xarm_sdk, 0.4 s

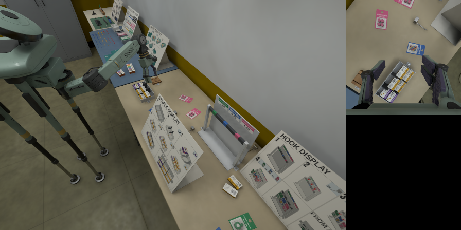R 774 30 199, 22 -21 -95, -54 -84 6, 87. Base. Camera 799 -942 847, 8 68 -73, 99 -13 -2
arm.set_servo_cartesian([774.0, 29.9, 198.9, 176.3, -17.5, -31.8])
arm.set_gripper_position(619)
base.move(0.0, 0.0, 0.0)

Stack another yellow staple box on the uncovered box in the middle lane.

arm.set_servo_cartesian([833.3, -41.9, 262.7, 173.5, -18.5, -5.3])
base.move(0.1, 0.0, 0.0)
